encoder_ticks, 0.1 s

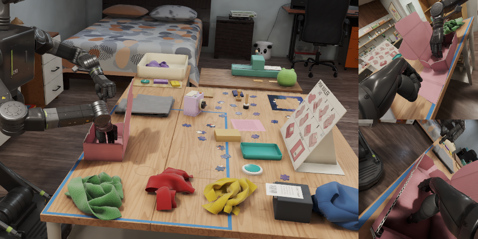R joints 63 35 -65 78 97 -71 -71, 506 -123 756, 7 3 -100, -19 98 1, 90, tips 15 -7 124, 21 99 125, 2 98 125, -13 100 122, -27 98 105. L joints 40 61 -49 132 44 -46 34, 423 130 855, 18 -27 -95, -79 54 -30, 0, tips 21 -44 80, 17 -48 125, 6 -44 74, -10 -40 66, -23 -39 60. Torso joints 231. Base. Camera 1050 -1658 1523, -14 92 -37, 98 17 4
2761,2448,1314,2938,3151,1244,1237,90,15,-7,124,21,99,125,2,98,125,-13,100,122,-27,98,105,2509,2739,1488,3545,2553,1520,2435,0,21,-44,80,17,-48,125,6,-44,74,-10,-40,66,-23,-39,60,231,0,0,2048

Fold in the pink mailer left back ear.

2757,2444,1307,2930,3147,1241,1231,88,15,-4,124,21,98,126,4,98,126,-13,100,122,-27,100,105,2504,2717,1491,3541,2535,1503,2462,0,21,-44,80,17,-48,125,6,-44,75,-10,-40,67,-23,-39,60,231,0,0,2048
